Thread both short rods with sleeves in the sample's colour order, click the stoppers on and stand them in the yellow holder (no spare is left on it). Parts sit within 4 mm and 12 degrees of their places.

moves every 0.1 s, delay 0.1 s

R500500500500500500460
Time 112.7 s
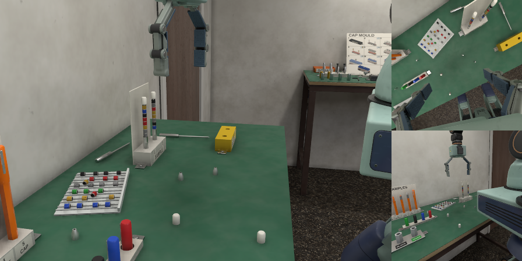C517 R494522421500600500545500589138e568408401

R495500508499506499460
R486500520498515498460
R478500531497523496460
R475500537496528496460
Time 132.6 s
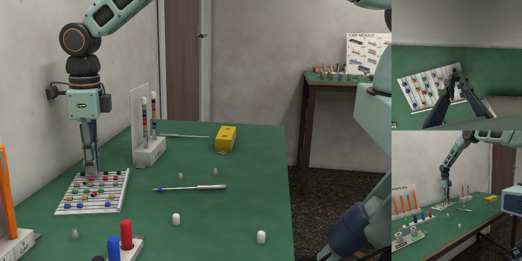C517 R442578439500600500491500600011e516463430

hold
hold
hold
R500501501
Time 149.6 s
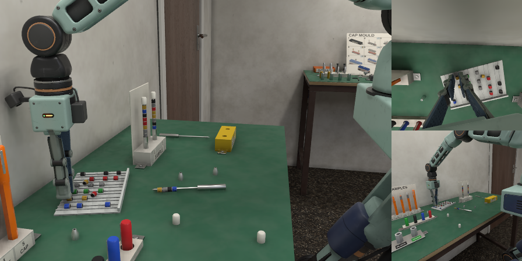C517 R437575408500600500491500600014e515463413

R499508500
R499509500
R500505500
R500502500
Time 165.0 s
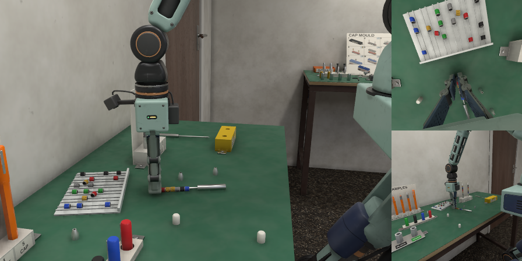C517 R480579420500600500491500600008e530437420

R502500500500500500506
hold
hold
hold
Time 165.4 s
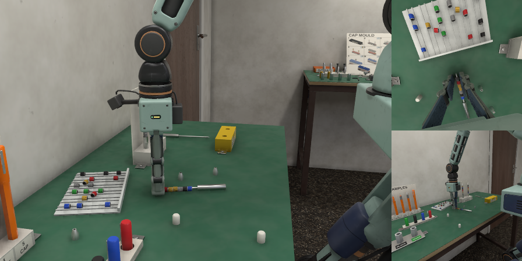C517 R481579420500600500491500600018e531436420

hold
hold
hold
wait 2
R500493500
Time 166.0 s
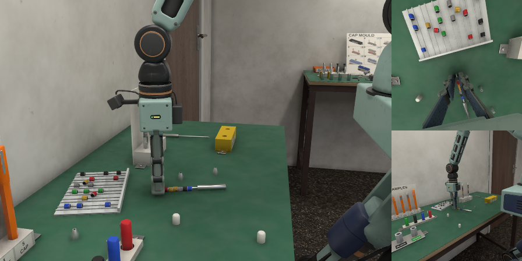C517 R481579420500600500491500600014e531436420

R498486502
R485487509
R470492517
R461498523
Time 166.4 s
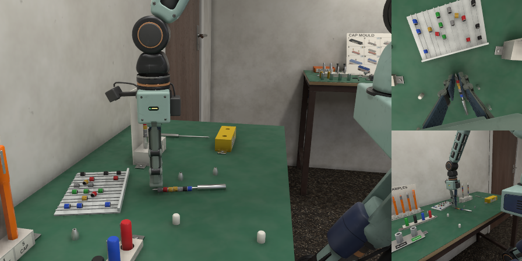C517 R478575422499600500491500600014e532435421

R457499525
R456500525
R457501524
R464503520
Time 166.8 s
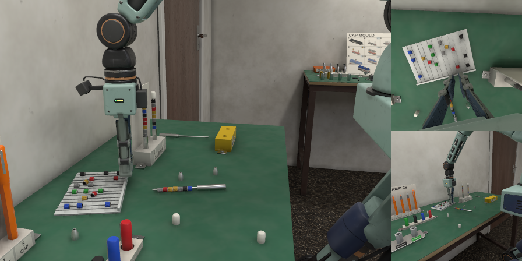C517 R460574432500600500491500600014e525445427

R473503515
R484502509
R493501504
R498501501
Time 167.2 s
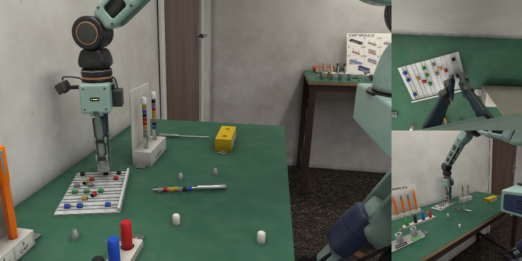C517 R449575439500600499491501600014e520455431

hold
hold
hold
hold
R499505500
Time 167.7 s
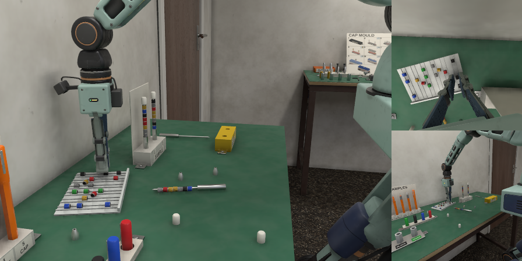C517 R448575439500600500491500600014e520455431

R499509500
R500509500
R500505500
R500503500
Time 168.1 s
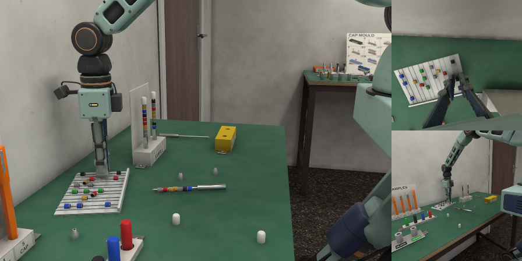C517 R448578439500600500491500600014e519457431

hold
hold
R500502500500500500486
hold
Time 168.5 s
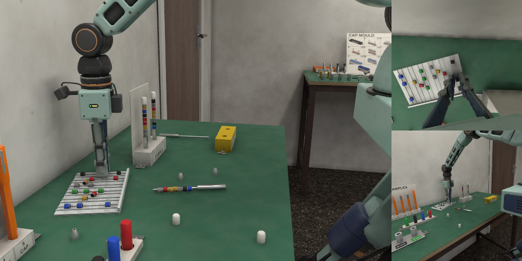C517 R448578439500600500491500600014e519457431

hold
hold
hold
hold
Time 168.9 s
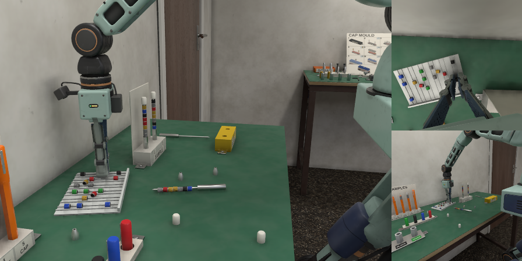C517 R447578439499600500491500600008e519457431

R501501500
R501494500
R503488499
R511488491
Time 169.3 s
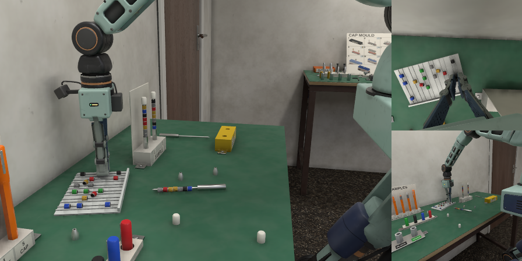C517 R448577439499600500491500600008e519456431

R523494481
R531498474500500499500
R534499472
R535500472
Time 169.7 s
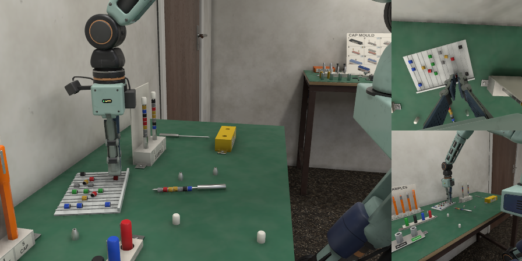C517 R458574431499600500491500600008e524447427

R534502473
R526507479
R516511487
R508509494
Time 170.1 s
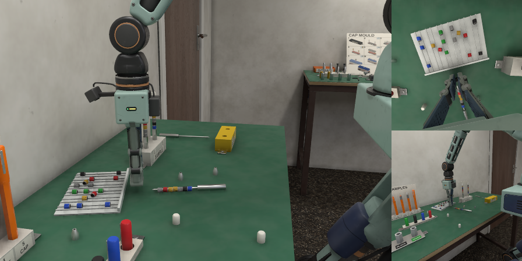C517 R471576421500600500491500600008e528439421

R503504498
R501501499
hold
hold
hold
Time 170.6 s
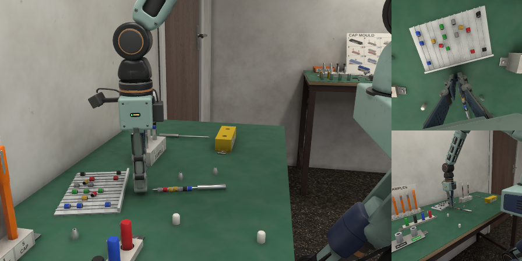C517 R472578419500600500491500600008e528440420

hold
R505503500
R510504501
R512503501
R511500501
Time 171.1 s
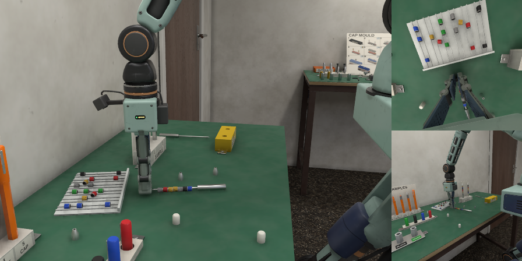C517 R475579420500600500491500600008e528439420

R511500501
R511500502
R508500501
R504500500500500500510
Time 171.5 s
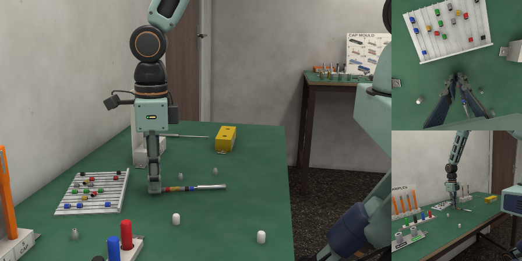C517 R479579420500600500491500600008e530437421

R501500500500500500506
hold
hold
hold
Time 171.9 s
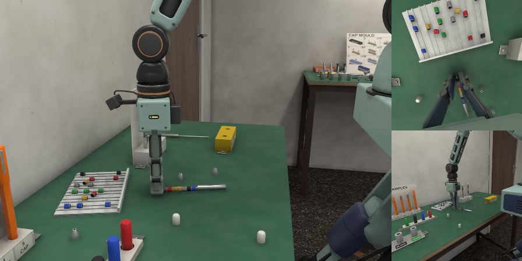C517 R480579420500600500491500600014e530437421

hold
R501486500500500499508
R504473500500500497500
R511475501501500491500
R516487502502500485500
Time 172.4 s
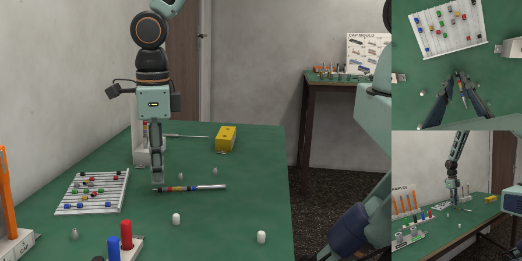C517 R482572420503600500491500600022e533433421

R518496502502500483500
R519500502502500483500
R520502502502500483500
R520502502502500482500
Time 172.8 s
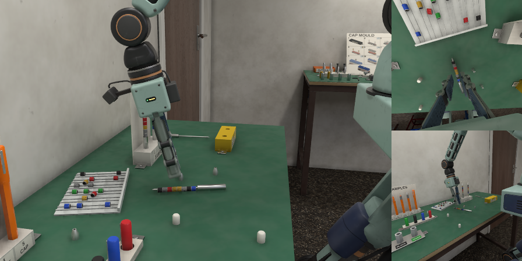C517 R490570421528596503491500600022e530436419

R520502502501500482500
R519503502501500484500
R518504502501500486500
R515504501501500489500
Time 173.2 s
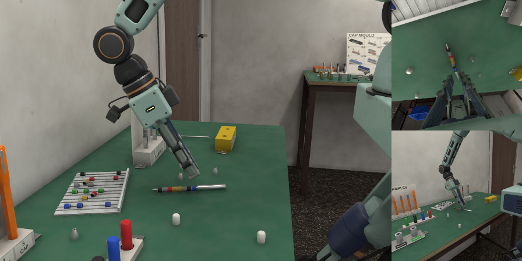C517 R498571422551586504491500600022e524445419

R509503501501500494500
R505502501
hold
hold
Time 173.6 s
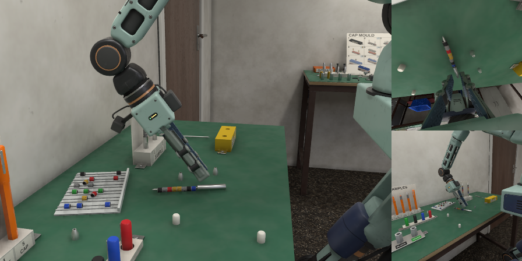C517 R502572422557582505491500600022e521450418

hold
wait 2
R504507500
R506513500500499500500
R505515500
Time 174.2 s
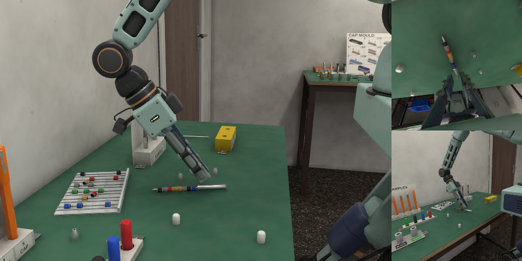C517 R503574422557582505490500600022e521450418

R502513500
R500509500
R499505500500500500478
hold
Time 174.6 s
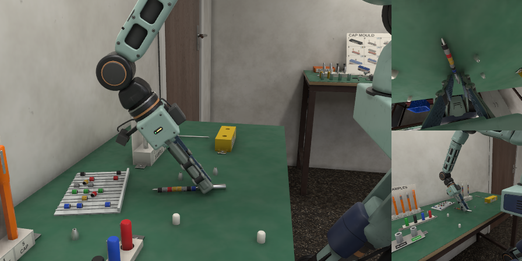C517 R504579422557582506490500599022e519453418

R500501500
hold
hold
hold
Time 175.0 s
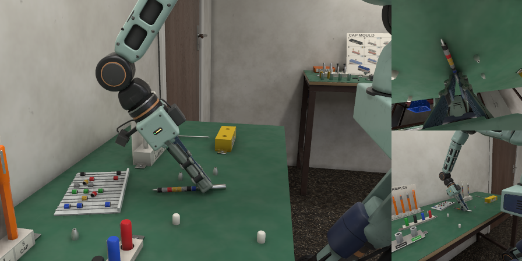C517 R504579422557582506490500599011e519453418

R500497501500500501500
R501483504500501502500
R503466510500502504500
R507457524499504511500
